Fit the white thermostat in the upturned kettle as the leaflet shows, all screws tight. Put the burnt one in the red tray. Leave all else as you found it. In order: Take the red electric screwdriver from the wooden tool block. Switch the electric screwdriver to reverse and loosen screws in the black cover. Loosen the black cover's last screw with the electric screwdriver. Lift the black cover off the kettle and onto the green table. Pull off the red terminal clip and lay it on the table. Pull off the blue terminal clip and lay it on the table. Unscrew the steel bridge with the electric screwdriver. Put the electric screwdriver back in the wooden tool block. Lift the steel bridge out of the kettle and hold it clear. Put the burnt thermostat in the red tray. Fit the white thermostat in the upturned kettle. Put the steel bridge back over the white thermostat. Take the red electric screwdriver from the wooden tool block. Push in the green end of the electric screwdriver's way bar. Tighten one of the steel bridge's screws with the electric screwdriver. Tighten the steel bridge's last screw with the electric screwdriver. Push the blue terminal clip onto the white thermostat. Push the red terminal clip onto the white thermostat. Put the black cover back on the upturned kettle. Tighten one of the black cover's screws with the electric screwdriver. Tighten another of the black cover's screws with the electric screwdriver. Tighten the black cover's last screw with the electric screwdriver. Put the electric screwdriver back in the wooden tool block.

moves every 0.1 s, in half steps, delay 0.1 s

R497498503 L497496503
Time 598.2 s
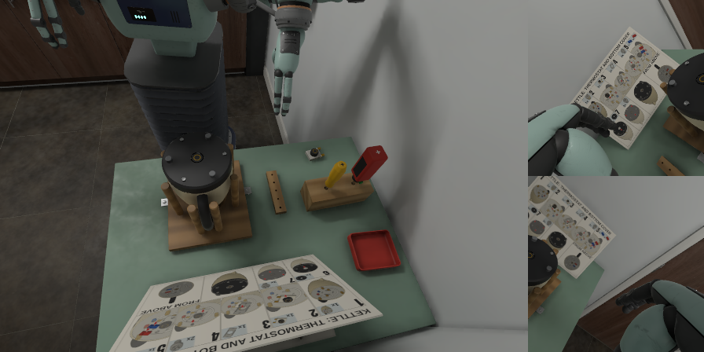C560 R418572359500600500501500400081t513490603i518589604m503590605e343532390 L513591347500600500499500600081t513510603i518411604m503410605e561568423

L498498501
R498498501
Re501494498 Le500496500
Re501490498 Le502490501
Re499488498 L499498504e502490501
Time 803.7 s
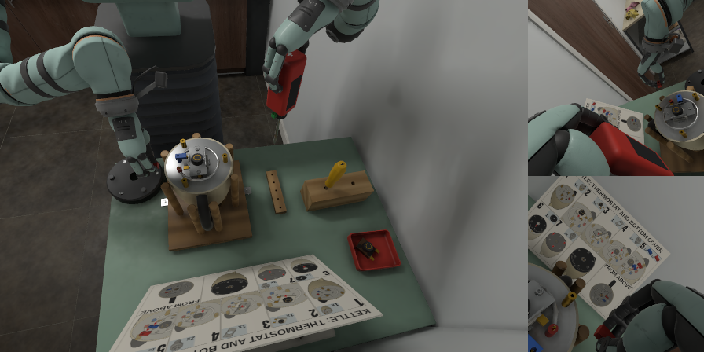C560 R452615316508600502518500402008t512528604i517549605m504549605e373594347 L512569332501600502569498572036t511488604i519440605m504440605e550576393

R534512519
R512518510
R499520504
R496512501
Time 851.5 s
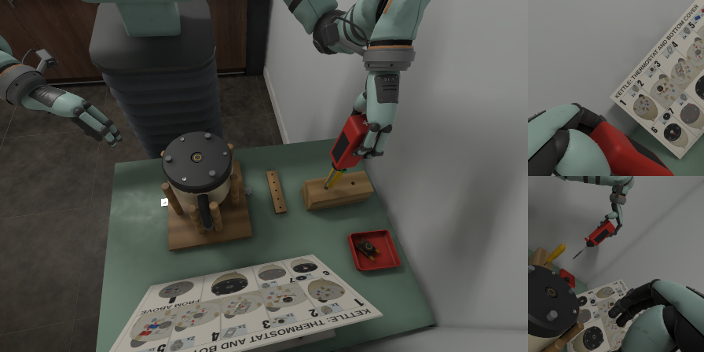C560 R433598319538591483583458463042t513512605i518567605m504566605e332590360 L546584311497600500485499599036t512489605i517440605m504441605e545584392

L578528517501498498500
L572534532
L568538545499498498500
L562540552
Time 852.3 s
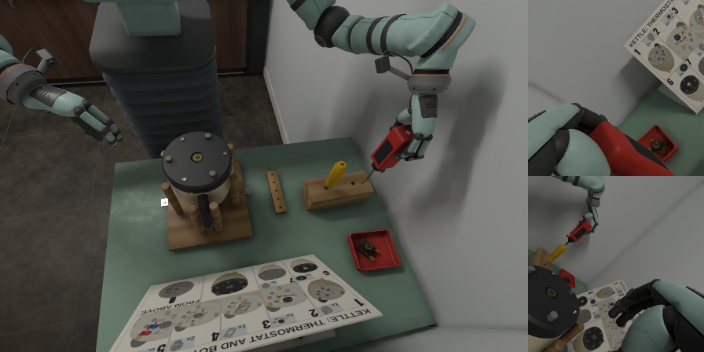C560 R433598319538591483583458463042t513512605i518567605m504566605e332590360 L576602325498600500483499599036t512489605i519440605m504441605e548589408

L494524525i498521493
L493514517
L495504509
hold
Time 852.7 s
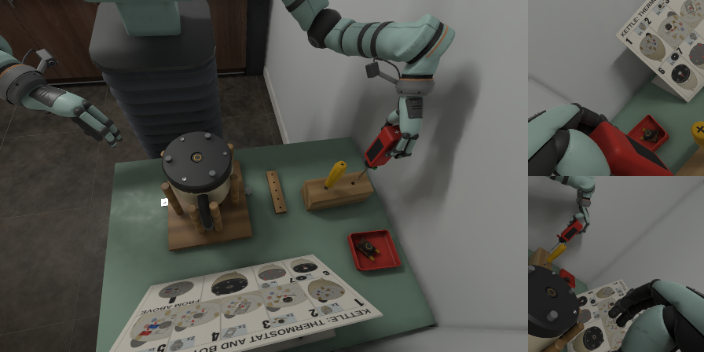C560 R433598319538591483583458463042t513512605i518567605m504566605e332590360 L576609331498600500483499599036t511489605i519440605m504441605e546594414

hold
hold
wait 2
L496492501
hold
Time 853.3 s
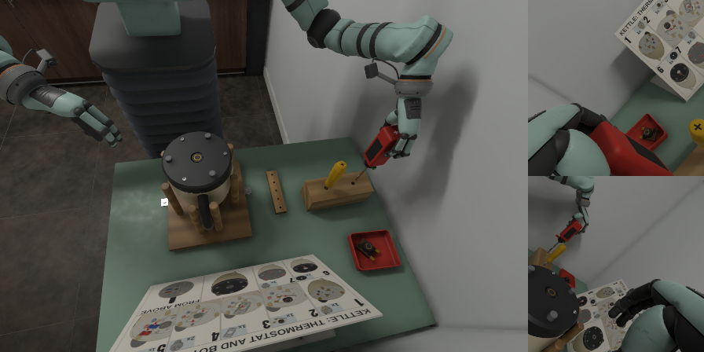C560 R433598319538591483583458463042t513512605i518567605m504566605e332590360 L576609331498600500483499599036t511489605i519440605m504441605e546594414

hold
hold
L497502503498500501500
L499512504
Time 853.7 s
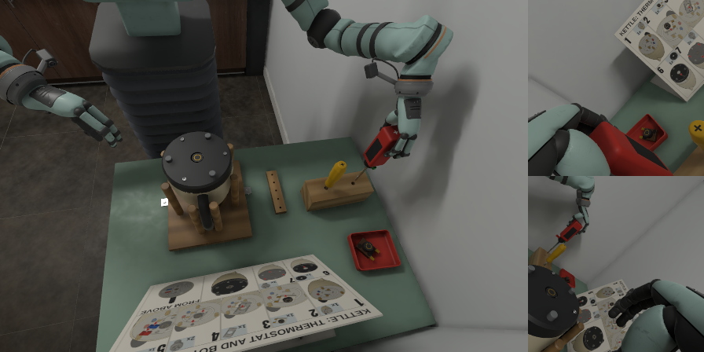C560 R433598319538591483583458463042t513512605i518567605m504566605e332590360 L576609331498600500483500599036t511489605i519440605m504441605e546594414

L499516504498500501500
L497522503
L498534501
L498542501
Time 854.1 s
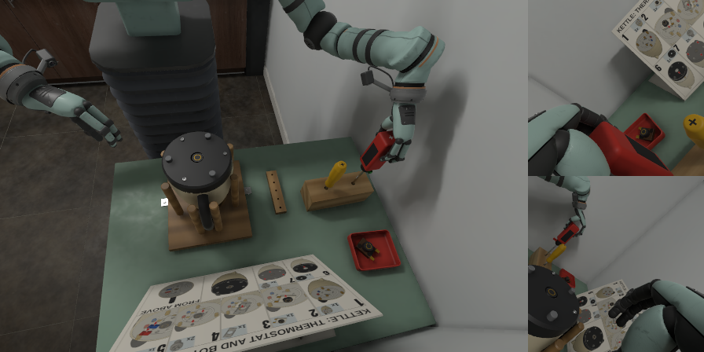C560 R433598319538591483583458463042t513512605i518567605m504566605e332590360 L576615331497600499483501599036t511489605i519440605m504441605e544596415

L498546501
L498544501
L497530503
L497516503
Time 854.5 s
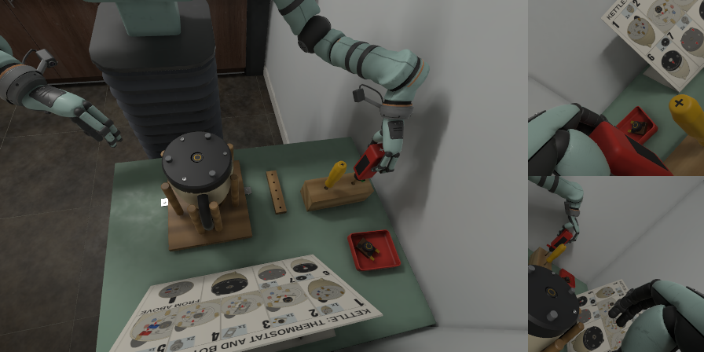C560 R433598319538591483583458463042t513512605i518567605m504566605e332590360 L576626331497600499483500599036t511489605i519440605m504441605e541599416

L498504501
hold
hold
L497496503t504472493i499516495m500509497
Lt501490499i500506499m500503499
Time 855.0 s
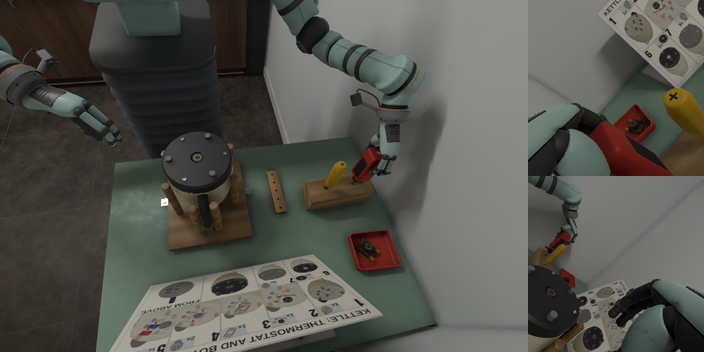C560 R433598319538591483583458463042t513512605i518567605m504566605e332590360 L576628331497600499483501599036t511489605i519440605m504441605e540600416

Lt500501500i500499500m500499500
Lt500501500i500499500m500499500
Lt500501500i500498500m500498500
Lt500501500i500498500m500498500
L499496502t500504500i500494500m500494500
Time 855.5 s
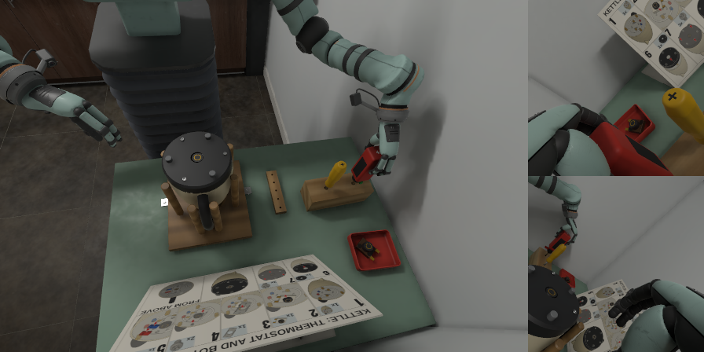C560 R433598319538591483583458463042t513512605i518567605m504566605e332590360 L576628331497600499483501599041t511492605i519438606m504439605e540600416

Lt501506499i499489499m500489500
Lt501505500i499489500m500489501
Lt501502500m500492500
Lt501500500
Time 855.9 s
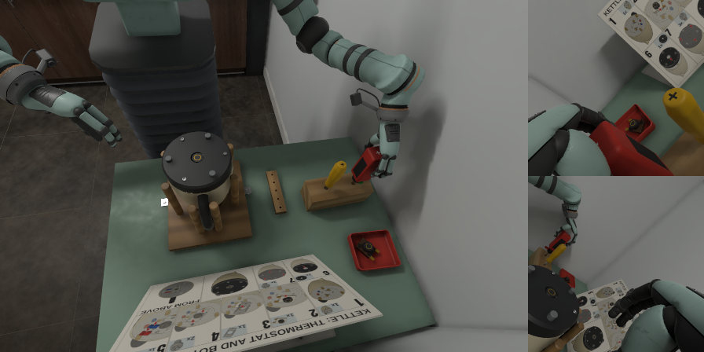C560 R433598319538591483583458463042t513512605i518567605m504566605e332590360 L576628331497600499483501599055t512496604i518428605m503429605e540600416

hold
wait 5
L500496500
hold
hold
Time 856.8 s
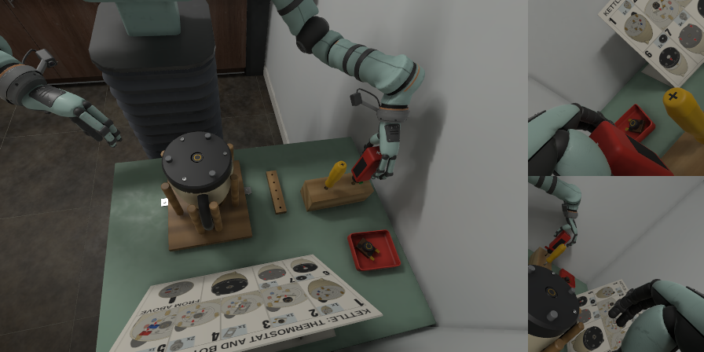C560 R433598319538591483583458463042t513512605i518567605m504566605e332590360 L576628331497600499483501599059t512496604i518425606m503425605e540600416

hold
L499488504
L499476504
L498456501e508494494
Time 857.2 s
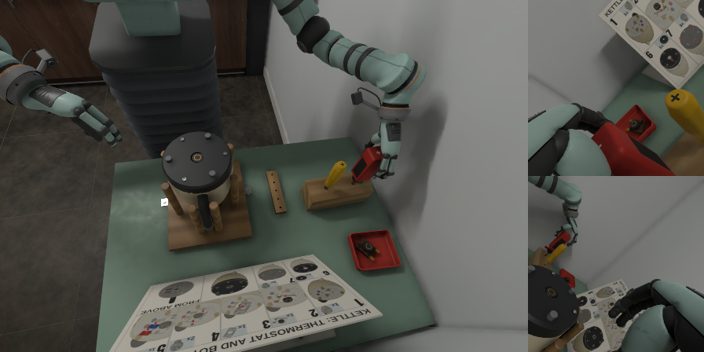C560 R433598319538591483583458463042t513512605i518567605m504566605e332590360 L576627331497600499483501599059t512496604i518425606m503425605e540600416

L497438503e513488491
L493432508
L485430514
L469438533
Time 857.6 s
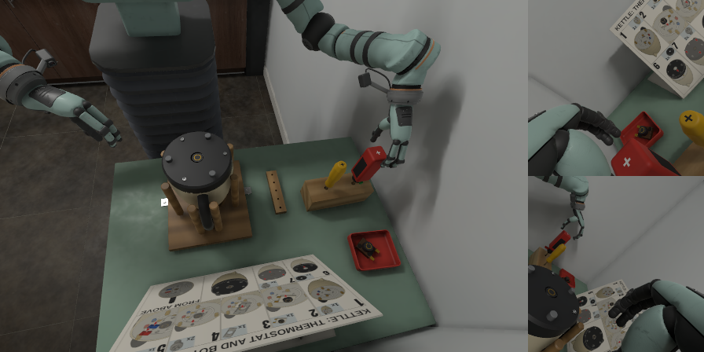C560 R433598319538591483583458463042t513512605i518567605m504566605e332590360 L575614332497600499483501598059t513496604i518425606m503425605e543597416

L458448550
L452458555
L455464551e504498543
L466472538e502498530
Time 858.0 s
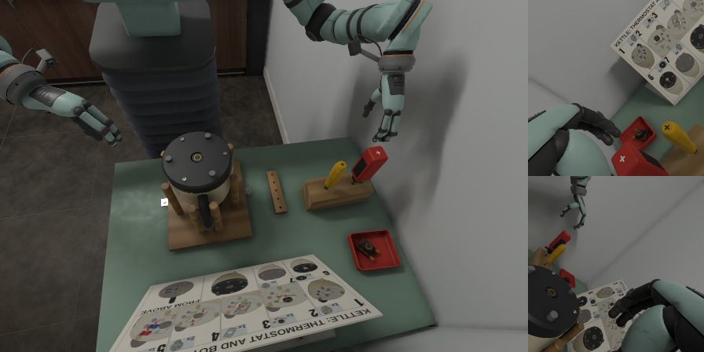C560 R433598319538591483583458463042t513512605i518567605m504566605e332590360 L567603342498600498483501598059t513496604i518425606m503425605e546596425

L479482521
L491492510
hold
hold
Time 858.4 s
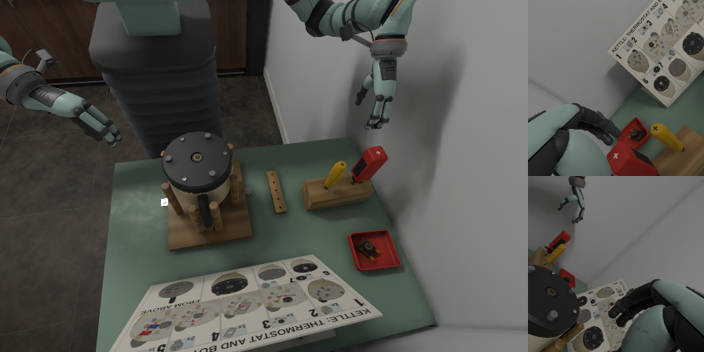C560 R433598319538591483583458463042t513512605i518567605m504566605e332590360 L563601346497600499483501599059t513496604i518425606m503425605e546595429

hold
hold
hold
hold
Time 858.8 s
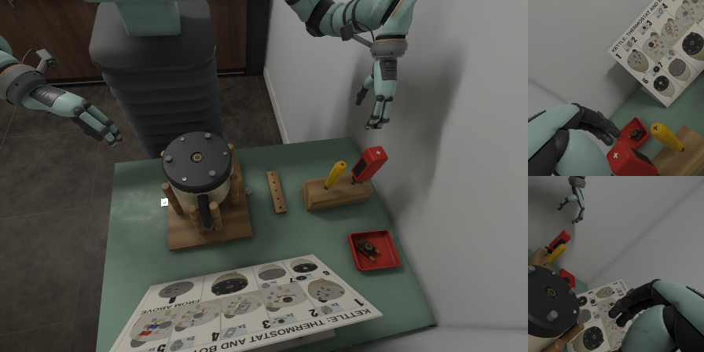C560 R433598319538591483583458463042t513512605i518567605m504566605e332590360 L563601346497600499483501599059t513496604i518425606m503425605e546595429

L498496501
hold
hold
hold
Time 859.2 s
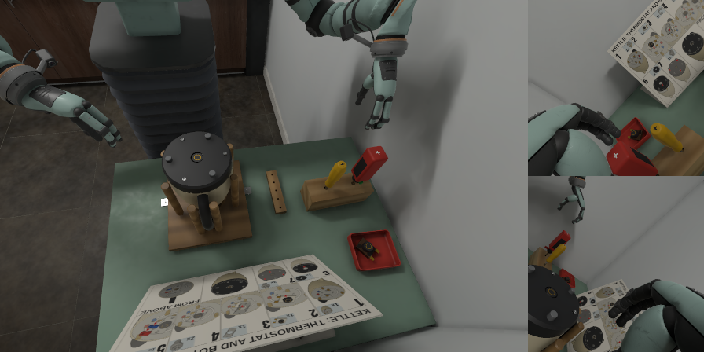C560 R433598319538591483583458463042t513512605i518567605m504566605e332590360 L563601346497600499483501599059t513496604i518425606m503425605e546595429

done
